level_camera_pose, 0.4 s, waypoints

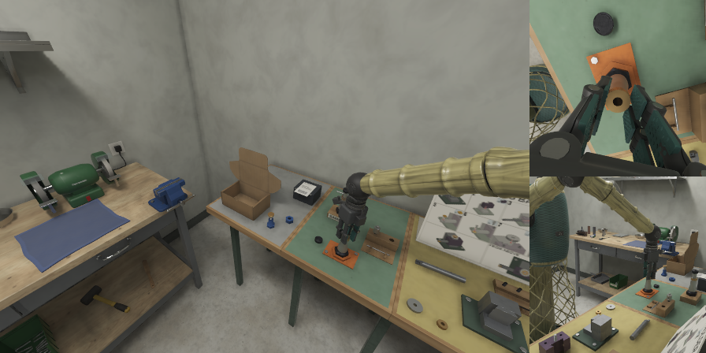R 314 613 572, 0 100 0, 94 0 34, 28. Camera 723, 0 52 85, 100 0 0
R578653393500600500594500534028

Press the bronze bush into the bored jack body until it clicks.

R579653393500600500594500534042
